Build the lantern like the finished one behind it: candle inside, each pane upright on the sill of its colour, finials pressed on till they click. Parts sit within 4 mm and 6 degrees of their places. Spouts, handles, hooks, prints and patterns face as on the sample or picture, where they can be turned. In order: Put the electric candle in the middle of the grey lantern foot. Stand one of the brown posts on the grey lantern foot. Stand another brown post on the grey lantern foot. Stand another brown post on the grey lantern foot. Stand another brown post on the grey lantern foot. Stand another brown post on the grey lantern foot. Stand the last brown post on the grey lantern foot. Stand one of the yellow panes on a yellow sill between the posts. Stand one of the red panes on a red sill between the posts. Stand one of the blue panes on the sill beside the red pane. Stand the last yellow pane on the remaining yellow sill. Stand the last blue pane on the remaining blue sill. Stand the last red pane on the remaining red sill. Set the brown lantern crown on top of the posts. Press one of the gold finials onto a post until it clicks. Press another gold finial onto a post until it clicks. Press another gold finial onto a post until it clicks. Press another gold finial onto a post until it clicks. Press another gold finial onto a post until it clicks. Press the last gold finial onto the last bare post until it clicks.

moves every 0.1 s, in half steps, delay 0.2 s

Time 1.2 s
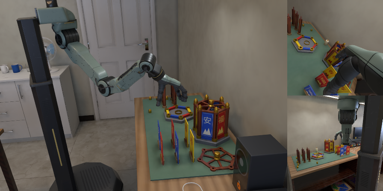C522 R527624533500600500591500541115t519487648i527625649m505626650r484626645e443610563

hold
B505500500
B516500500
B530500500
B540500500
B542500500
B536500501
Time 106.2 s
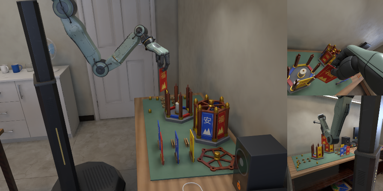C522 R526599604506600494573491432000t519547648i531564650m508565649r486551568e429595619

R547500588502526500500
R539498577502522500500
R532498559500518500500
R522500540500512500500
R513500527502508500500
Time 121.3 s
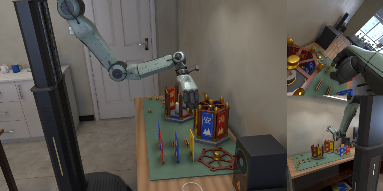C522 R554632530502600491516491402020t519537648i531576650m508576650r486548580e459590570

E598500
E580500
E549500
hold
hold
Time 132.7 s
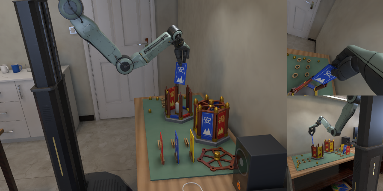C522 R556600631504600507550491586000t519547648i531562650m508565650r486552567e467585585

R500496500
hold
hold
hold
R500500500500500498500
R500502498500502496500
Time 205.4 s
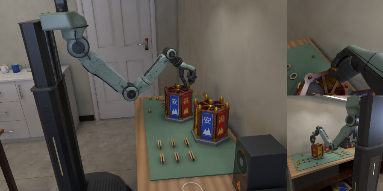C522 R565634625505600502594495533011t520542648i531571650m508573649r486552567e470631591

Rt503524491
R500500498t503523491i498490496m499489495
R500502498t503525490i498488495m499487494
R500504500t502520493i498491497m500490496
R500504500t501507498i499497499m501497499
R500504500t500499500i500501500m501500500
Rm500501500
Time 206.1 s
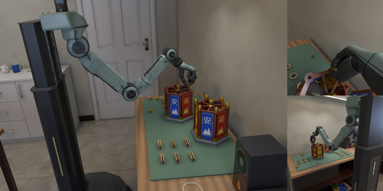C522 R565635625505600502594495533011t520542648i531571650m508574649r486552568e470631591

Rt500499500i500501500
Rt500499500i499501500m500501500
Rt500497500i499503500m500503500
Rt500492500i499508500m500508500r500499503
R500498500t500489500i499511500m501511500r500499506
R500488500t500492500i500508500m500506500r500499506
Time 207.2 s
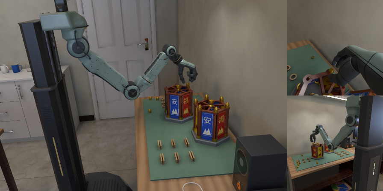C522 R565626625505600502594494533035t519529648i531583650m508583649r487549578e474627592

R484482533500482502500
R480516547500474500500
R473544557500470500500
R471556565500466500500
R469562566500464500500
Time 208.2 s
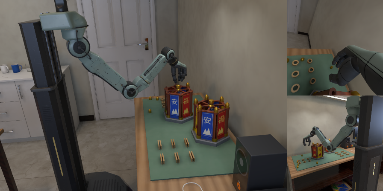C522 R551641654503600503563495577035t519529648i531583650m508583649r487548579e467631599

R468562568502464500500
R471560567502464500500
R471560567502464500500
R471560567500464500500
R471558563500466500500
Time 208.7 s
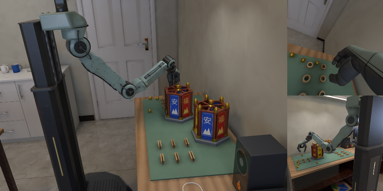C522 R543658673501600504533495594035t519529648i531583650m508583649r487548579e465631604

R473552561502468500500
R477542549502474500500
R482534537502480500500
R489522523502486500500
R493512516500492500500
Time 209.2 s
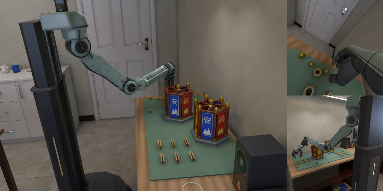C522 R536671688500600504506496600035t519529648i531583650m508583649r487548579e467627610

R498506506500496500500
hold
hold
R500498500
hold
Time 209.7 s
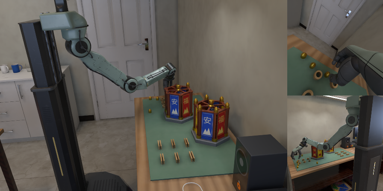C522 R535673690500600505502495600035t519529648i531583650m508583649r487548579e467625612

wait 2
R498508498500500498500
R496518496502500498500
R496532496
R498542496i500499500m500499500
R500540498t500503500i500496500m500495500
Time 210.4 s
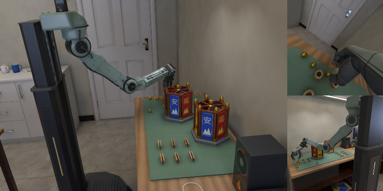C522 R534676690500600506502494600035t519529648i531583650m508583649r487548579e466627611

R500530500t500507500i500492500m500492500
R500518500t500510500i500490500m500490500
R500508500t500509500i500493500m500495500
R500504500t500508501i500495500m500495500
Rt500500499i500499500m500498500
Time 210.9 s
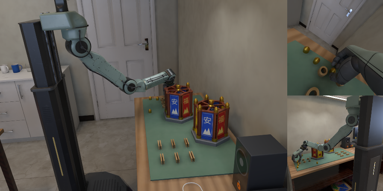C522 R534684689500600505502494600018t520537648i531574650m508574650r487548579e466627610

Rt501510496i499494498m500493497r500500498
Rt502521491i498489495m499488494r500500496
R500500500t503528489i498487495m499486493
Rt502523492i498489496m499488495r500500496
Rt501518494i498491497m500490496r500500497
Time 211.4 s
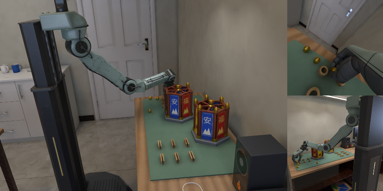C522 R534684689500600506502494600012t520540647i530571649m508572649r487548577e466627610

Rr500500497
R500498500r500501497
R500488500i499491497m499490496r500501497
R500474500
R500450498r500501497
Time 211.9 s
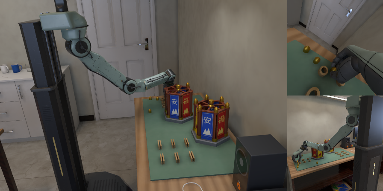C522 R534684689500600506502494600012t520540647i530571649m508572649r487549572e466627610

R500428492500504500500
R503410482500508500500t501520493i498490497m500489495r500501498
R508402470500514500500t502523492i498489496m500488495r500502499
R510404452500522500500t502526490i498487495m499486493
R513414437498528502500t502527489
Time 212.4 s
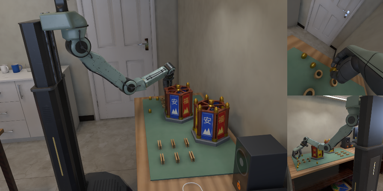C522 R535666687501600506506494600012t520540647i531570649m508572649r486550568e466628609

R518426425498534502500
R520432419500536502500
R518436417500538502500
R518438419498538502500
R518442419498538500500
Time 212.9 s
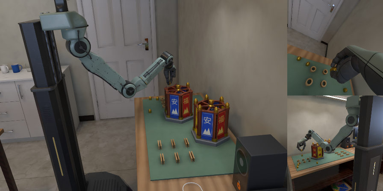C522 R539644668503600506535494593011t520541647i531570649m507572649r486552568e465632601

R520450417498538500500
R520462417498538502500
R518474423500536502500
R515486435500530500500
R513494447498524500500
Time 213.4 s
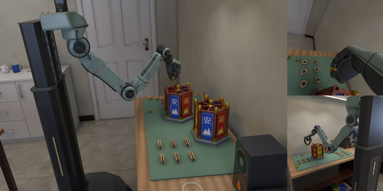C522 R544630646504600505566494575010t520541647i531570649m507572649r486552568e466633595

R508498464498516500500
R505498480498510500500t501523492i497489496m500487494
R504500492t500517495i498492498m500490496r500500499
R502500498
Ri498491497
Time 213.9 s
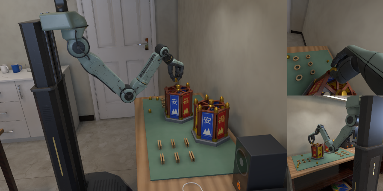C522 R547629635505600504578494563011t520541647i531570649m507571649r486552568e466634592

Rt500518494
hold
hold
hold
R498508500
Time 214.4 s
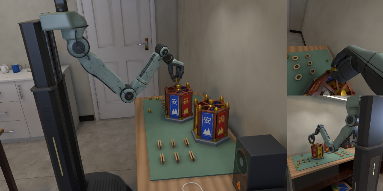C522 R547629635505600503577494563011t519540648i531570649m507572649r486552567e466634592

R496516500502500502500
R496524500
R498526500
R500520500
R500510500
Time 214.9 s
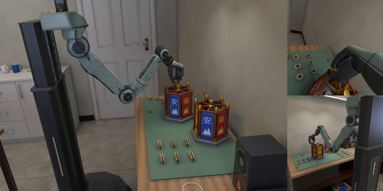C522 R546633635504600504578494563011t519540648i531570649m507572649r486552567e463636591

R500504500
Rt501520493m500489495r500500501
Rt500518494
Ri498492497
R500504500t501524491i498489496m500487494
Rt502530487i497486494m500484492
R498506498t502531487i497485494m499483492
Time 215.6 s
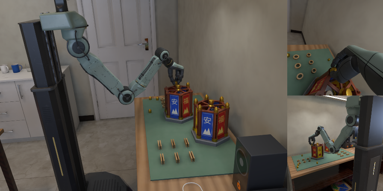C522 R547635635504600504578494563011t519540648i531570649m508572649r486552568e462636591

R498512498
R500518500500500500500t502531487
R500524500
R500528500
R500532500t504531487
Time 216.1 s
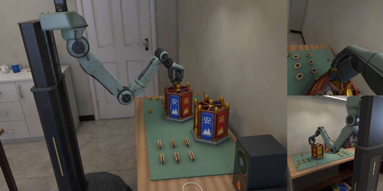C522 R546635635506600505577493563010t519541647i530570649m507572649r486552568e462637591

R500534500
hold
hold
R502520500
R502508498
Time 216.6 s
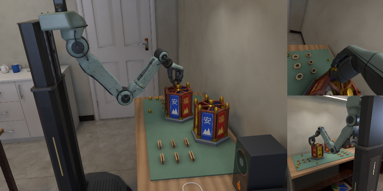C522 R546635635506600505577492563010t519542647i530570649m507572649r486552568e461637590

R502502500
R500496500
R498494500
R500492500t504528488i498486494m500485493
Rt502521492i498489496m501488495r500500499
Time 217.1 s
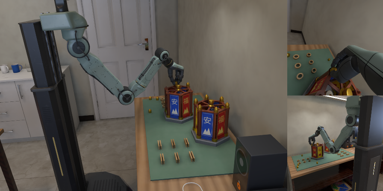C522 R546635635504600504578494563010t520541647i530570649m507572649r486552568e462636591

R500496500t503524490i498488495m501487494
Rt503528488i497486494m500485493
Rt503532486i497485494m499483492
hold
hold
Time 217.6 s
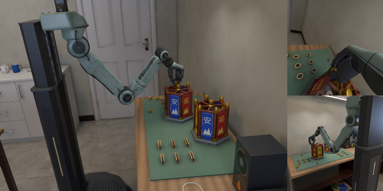C522 R546634635504600504578494563011t520541647i530570649m507571649r486552567e463636591

R498502500t503530487m500484492
R498504500t502523492i498489496m500488495
R500504500t501508498i499496499m500496499
R500502500t500499500i500501500m499500500
Rm500501500
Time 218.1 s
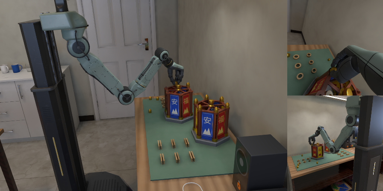C522 R546635635505600504577494563011t520540648i530570649m507572649r486552567e462636591

Ri500501500
Rt500500499i500501500m501501500
Rt500498500i500503500m500503500
Rt500493500i500508500m500508500r500498504
Rt500490501i500512500m501511500r500497507
Rt500493501i500508500m501507500r500497508
R498502498r500498507
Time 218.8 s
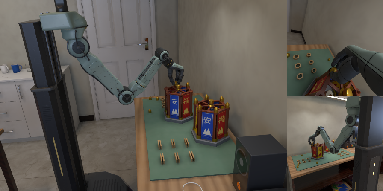C522 R546635635504600504578494563024t520535648i531577650m507578650r487551569e462636591

Rr500500506
R500500500r500500504
hold
Rr500500501
R500494500
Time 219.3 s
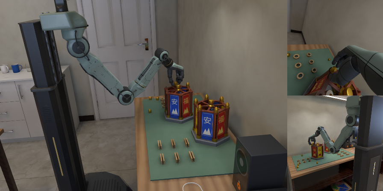C522 R546635635504600504578494563035t520529648i531583650m508583650r487548579e462637591

R500486500
R500468500
R498446500
R496432500
R490430499
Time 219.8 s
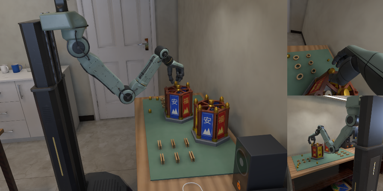C522 R546628635505600504578494563035t520529648i531583650m508583650r487549579e466634592

R478446499500498500500
R464476500500496500500
R454514500500494502500
R448548499500494502500
R444570499500494502500
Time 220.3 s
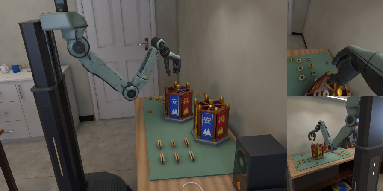C522 R539619635505600504576494565035t520529648i531583650m508583650r487549579e468632593

R442580499500494500500
R442582499500492500500
R440582499498492502500
R440582499498494502500
R442584499500494500500
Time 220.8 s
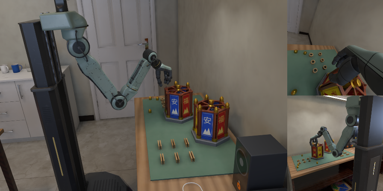C522 R523640634504600504571494570035t520529648i531583650m508583650r487549579e446646588

R442584499500494500500
R442582499500494500500
R444578499500494500500
R450570497500494502500
R460558498
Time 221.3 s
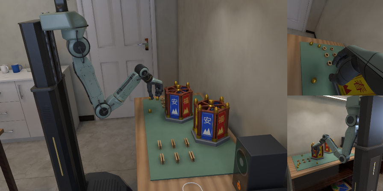C522 R507662634504600504568495574035t520529648i531583650m508583650r487549579e421653579

R472542501500496500500
R482526501
R490514499
R496506500
hold
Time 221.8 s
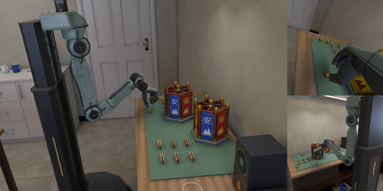C522 R499673634504600504565495576035t520529648i531583650m508583650r487549579e410654575

hold
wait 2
Re496494498
R500502500e490482495
Re486472495
Re486468493
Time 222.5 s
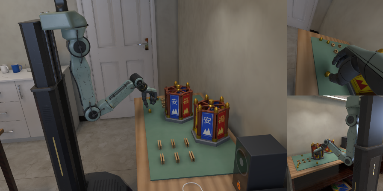C522 R499673634503600504565495576035t520529648i531583650m508583650r487549579e409652575

R500498500e488468495
Re490474495
Re492482498
hold
hold
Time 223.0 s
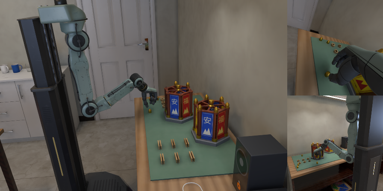C522 R499673634503600504565495576035t520529648i531583650m508583650r487549579e407645574

hold
hold
R500506500
R500518500
R500532500
R500542500t500501500i500499500m500499500
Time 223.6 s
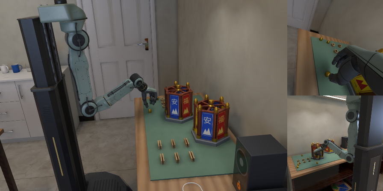C522 R499674634503600504565495576035t520529648i531583650m508583650r487549579e406645574

R498540500t500505500i500496500m500495500
R498530500t500508500i500492500m500492500
R498518500t500510500i500490500m501490500
R500508500502500500500t500501500i500498500m501500500
R500502500t500508498i499497499m500496498r500500499
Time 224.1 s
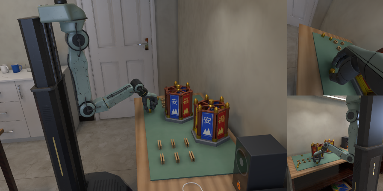C522 R499683634503600504565495576023t520535649i531578650m508577650r487549579e404645573

Rt501518494i499493497m499491496r500500496
Rt502524492i498488497m499487496
Rt501517495i499491498m499490497r500500496
Rt501518493i499491497m500490496r500500497
Rr500500497
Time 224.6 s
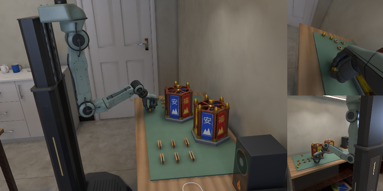C522 R499684634503600505565495575012t520542647i530573649m508573649r487549576e403645572

Rt501520493i498490497m500489496r500501497
Rr500501497
R500498500
R500490500i499491497r500501497
R500478500
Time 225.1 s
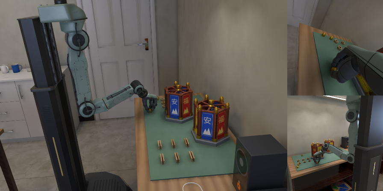C522 R499684634503600505565495576012t520541647i530572649m508573649r487550571e403645572

R500458500
R502438500r500501498
R504418496500502500500
R506408492500504500500t502523491i498490496m499488494r500501499
R515404487500508500500t502526490i498488496m499486494
